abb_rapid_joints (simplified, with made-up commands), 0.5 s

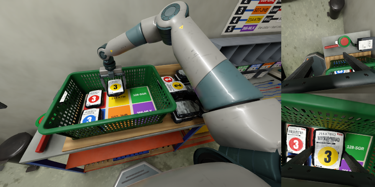R joints 112 6 -126 80 -59 64 66, 663 -11 132, -1 -1 -100, -12 -99 1, 122. L joints 135 74 -114 119 -70 101 -52, 444 437 295, 0 0 -100, 99 -12 0, 128. Torso joints 629. Base. Head -18 46. Camera 132 -23 595, 66 -22 -72, -31 -95 0
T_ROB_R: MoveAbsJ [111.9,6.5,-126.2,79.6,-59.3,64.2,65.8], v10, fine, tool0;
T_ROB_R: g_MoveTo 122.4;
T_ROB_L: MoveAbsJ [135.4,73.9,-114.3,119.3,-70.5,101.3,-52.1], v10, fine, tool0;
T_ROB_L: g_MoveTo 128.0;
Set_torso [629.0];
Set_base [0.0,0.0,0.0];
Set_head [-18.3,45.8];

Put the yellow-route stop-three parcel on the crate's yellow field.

T_ROB_R: MoveAbsJ [109.5,5.8,-128.0,79.8,-61.1,61.1,66.7], v80, fine, tool0;
T_ROB_R: g_MoveTo 112.4;
T_ROB_L: MoveAbsJ [135.4,74.0,-114.3,119.2,-70.4,101.3,-52.2], v10, fine, tool0;
Set_base [0.0,-0.1,0.0];
Set_head [-18.1,45.8];
